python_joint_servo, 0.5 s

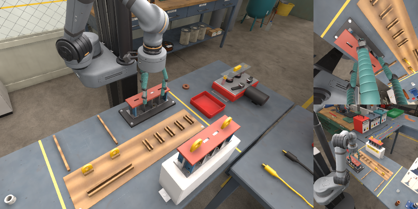R joints -58 -66 17 108 -17 65 -74, -39 404 98, 0 0 -100, 0 100 0, 90. Torso joints 720. Base. Camera 304 847 595, -46 -53 -71, -79 61 6
arm.servo_j([-1.006, -1.155, 0.293, 1.887, -0.305, 1.131, -1.293])
arm.gripper.move(0.090)
torso.move(0.720)
base.move(0.000, 0.000, 0.000)

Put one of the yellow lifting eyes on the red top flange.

arm.servo_j([-0.911, -1.030, 0.319, 1.801, -0.330, 1.206, -1.529])
arm.gripper.move(0.034)
